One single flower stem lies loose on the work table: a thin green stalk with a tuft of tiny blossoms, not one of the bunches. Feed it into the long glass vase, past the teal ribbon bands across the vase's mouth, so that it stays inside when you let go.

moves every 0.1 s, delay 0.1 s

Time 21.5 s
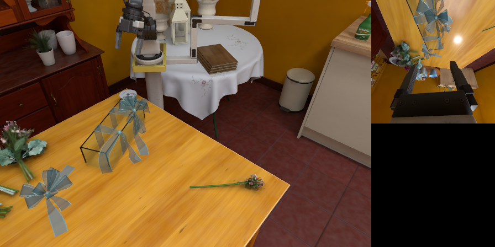C541 R450601460477592468592509461068

hold
R504503495500503498500
R510508487501509494500
R515512479501516491500
R518515475501521488500
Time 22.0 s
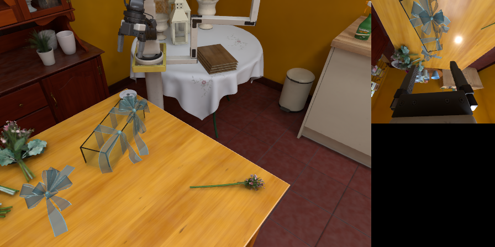C541 R453603456480594471588505453068

R519517474501526486500
R518517475501529486500
R516517477502530486500
R515517478502531486500
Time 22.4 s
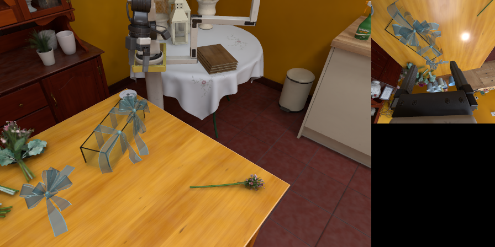C541 R460610445489597479563491423068

R514516479502531487500
R513515481502531488500
R512515482503531488500
R512515482504532489500
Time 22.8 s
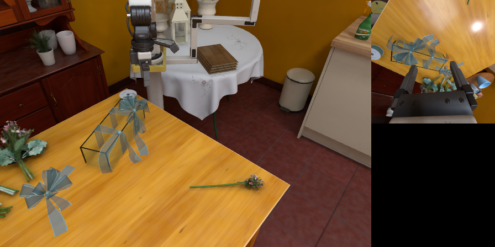C541 R466617437499599485520486403068

R512514483504532489500
R512514483504531489500
R511514483505531489500
R511514484506531490500
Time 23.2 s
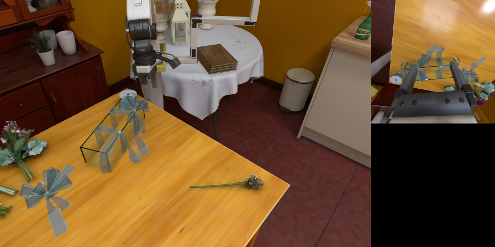C541 R471623429510599490472493404068

R510514485507531490500
R510515485508532490500
R510515484508532491500
R510514485508531491500
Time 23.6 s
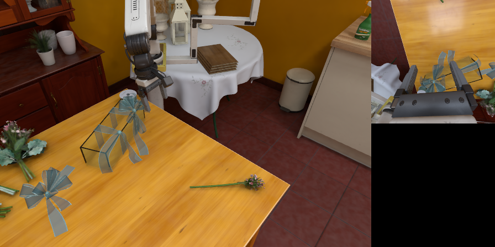C541 R476630423520598494431510428068

R510514485509531491500
R511514485510531491500
R511515485511530491500
R510515486512530491500
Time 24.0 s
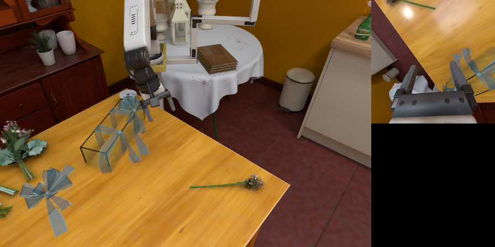C541 R481636416531595495409528468068

R510515486512530491500
R511516485512530492500
R511516485513530492500
R511517485514529491500
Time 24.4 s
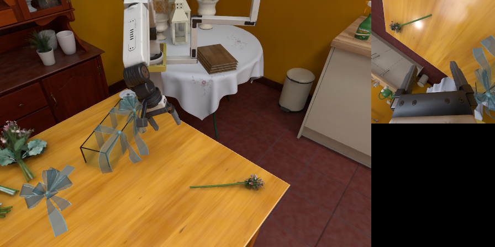C541 R485642410541591497410541515068

R511517485515529491500
R512518485516529492500
R512519485516528492500
R513520485516528491500
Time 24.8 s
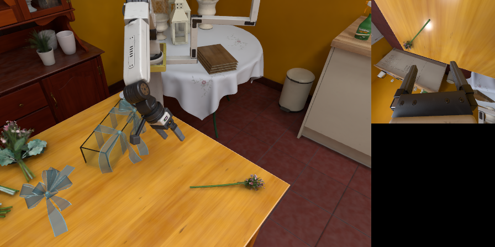C541 R490650403551586498432542560068

R513521485517528491500
R514522485518527491500
R515524485519526491500
R516527485519526491500
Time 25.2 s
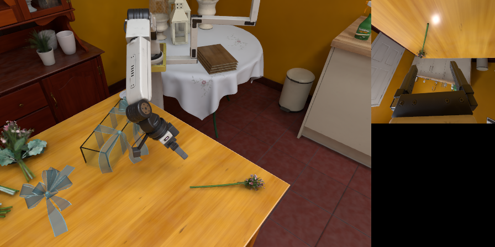C541 R496659397560580497467529590068

R518530486519525491500
R520533487519522491500
R518530490514515493500
R514524494506507497500
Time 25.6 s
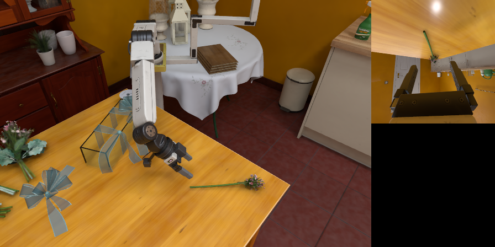C541 R504672391569572496502503600068

R509516497501502499500
R506510498
R503505499500500500500
hold
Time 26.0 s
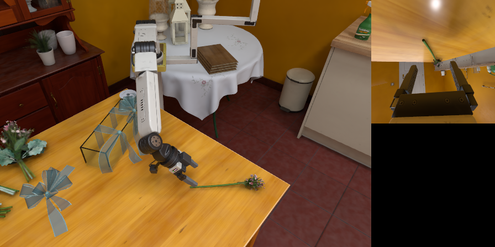C541 R507678390570571496506500600068

hold
R500500500500500500490
R506505497500501498500
R512511495500502495468
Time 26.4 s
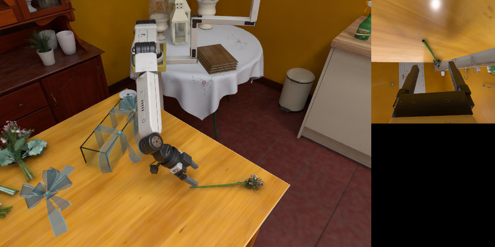C541 R508679390570571496506500600058

R514517495499503493500
R513518496499503493481
R510517497499502495500
R507514498
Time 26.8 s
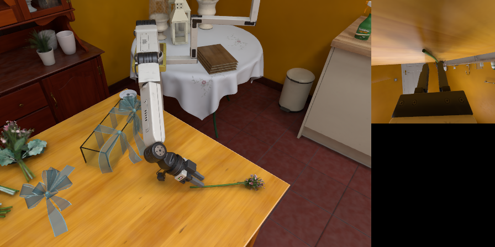C541 R513686388576565493509500600017

R504510499500500499500
R501506500
R500504500
R500503500
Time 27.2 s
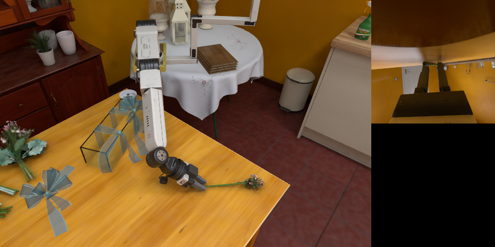C541 R515689387577563492510500600017

hold
hold
R500502500500500500482
hold
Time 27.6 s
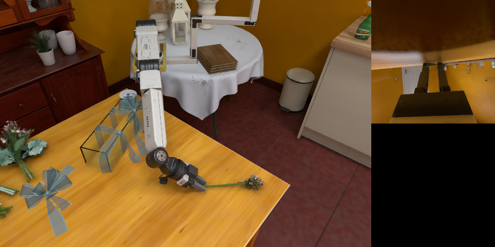C541 R515690387577563493510500600017

hold
hold
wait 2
R499493501
R497484501
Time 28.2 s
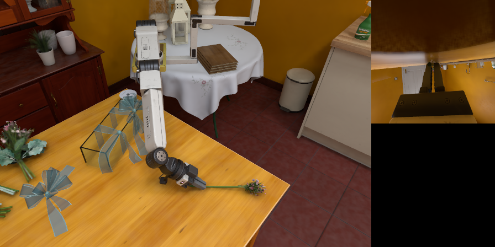C541 R515690387577563493510500600004

R492473501498499501500
R486467502496497503500
R479461503493495504500
R472460504492494504500
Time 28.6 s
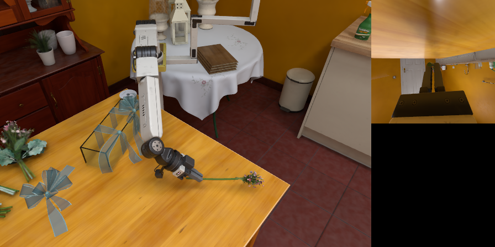C541 R510678388576565492507505600004

R467460505490493505500
R463462506489492506500
R461464506489491506500
R460467506488491506500
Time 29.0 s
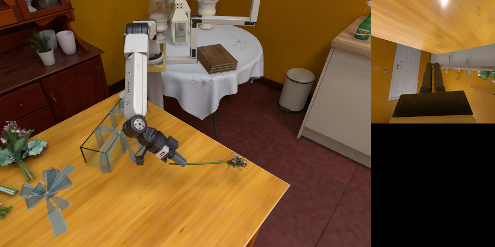C541 R496661390572569489495520598004

R459469506487491507500
R458470506486491507500
R457472506486490507500
R457474506487490507500
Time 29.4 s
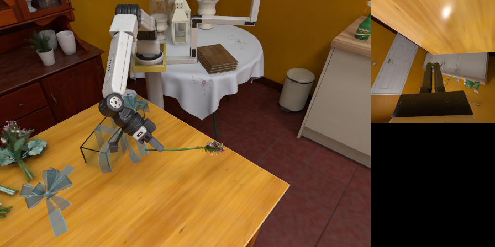C541 R478648393566573484480538590004

R457475506487490507500
R457476506486491507500
R456478506486491507500
R456479506486490507500
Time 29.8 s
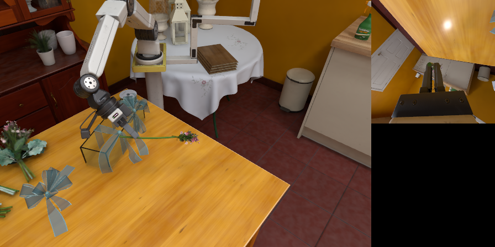C541 R459637395561576478463552577004

R455480506486490507500
R454481506486490507500
R452482506487491507500
R450483506487491507500
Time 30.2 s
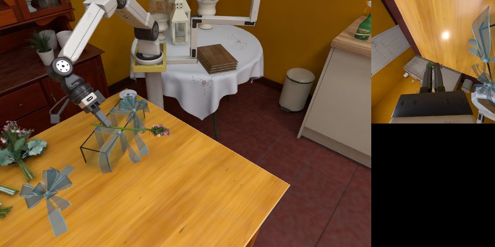C541 R440629398557577471447561558004

R449486507487491507500
R449488507487491507500
R449491507488492506500
R449494508490493505500
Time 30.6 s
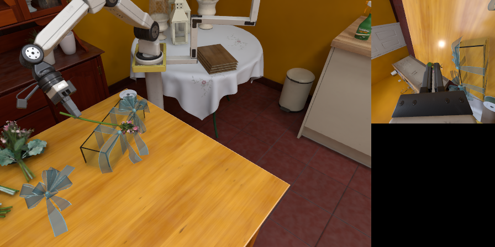C541 R418623401554576463434565538004

R451498508491494504500
R455501506492495504500
R465504505495496503500
R476505504497497502500
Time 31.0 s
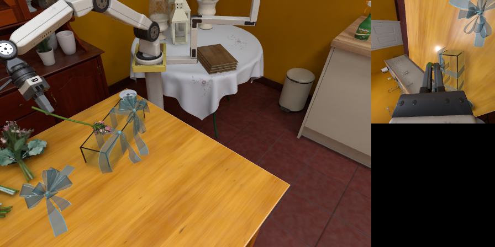C541 R398622404552574459427564524004

R485504502498499501500
R492503501
R497500500
hold
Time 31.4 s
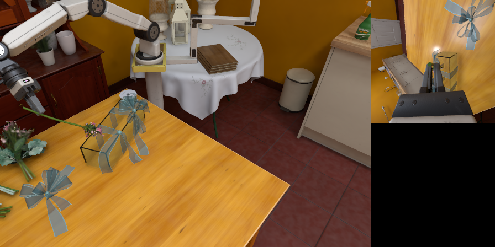C541 R392624405552574458426564521004

hold
hold
R502509499500499502500
R505517498500498503500
R508523498501497504500
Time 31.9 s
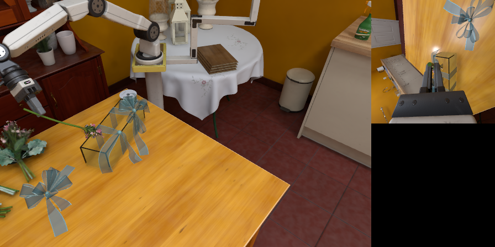C541 R393626404551575458425563521004

R508526498501497505500
R509528498501497505500
R511528499502497505500
R513528501503496505500
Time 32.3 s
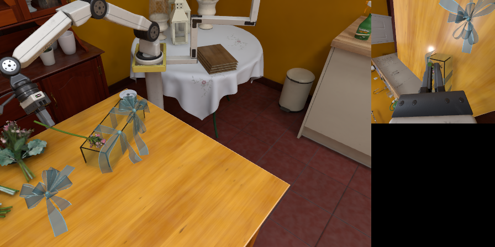C541 R396637404548579461420557518004

R515527503504494504500
R515523504507493503500
R515518505510492501500
R514515507512492499500
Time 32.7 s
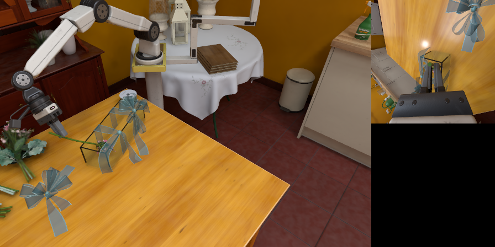C541 R403648405546584472416551515004

R515515508514492497500
R515515510515493497500
R515517512515493497500
R516518515514493498500
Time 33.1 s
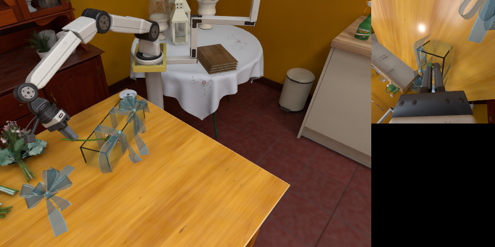C541 R409654409551586495416551516004

R516519517513493498500
R517518517513494499500
R516518518512495499500
R515517517511495499500
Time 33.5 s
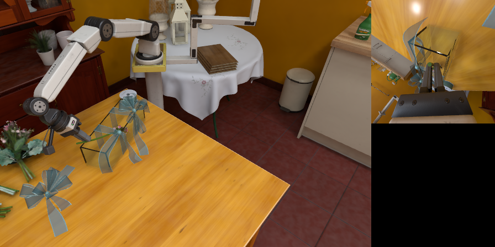C541 R416662416552583517415550518004

R513515516510495500500
R511512513508496500500
R510510511506497500500
R508508509505498500500
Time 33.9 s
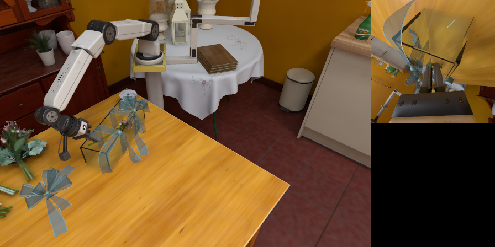C541 R421668422551580531414548519004

R505506507504498500500
R503503504
R501501501
hold
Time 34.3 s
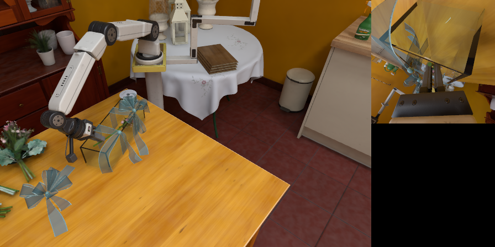C541 R423670425550578536414547519004

hold
R500500500500500500512
hold
hold
hold
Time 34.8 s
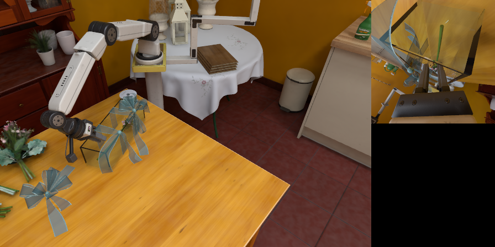C541 R423670425550578536414547519016

R499498499
R495490497
R491481494
R489470492
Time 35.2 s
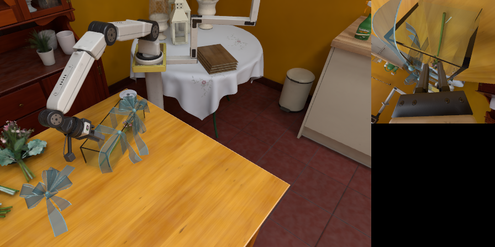C541 R422667424550578536414547519016

R488463492500500500534
R489458492
R491458493500500500540
R494462496500500500522
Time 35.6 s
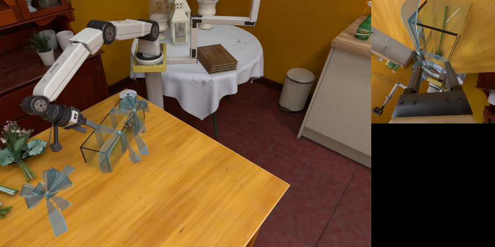C541 R417651420550579536414547519057

R496470498
R498483499
hold
hold
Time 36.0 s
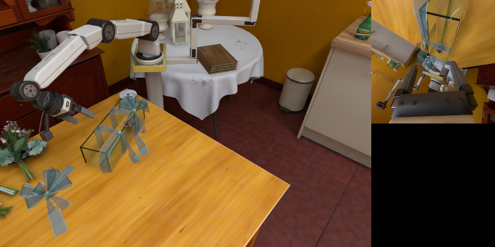C541 R415641419550579536414546519068

R500500500
hold
hold
hold
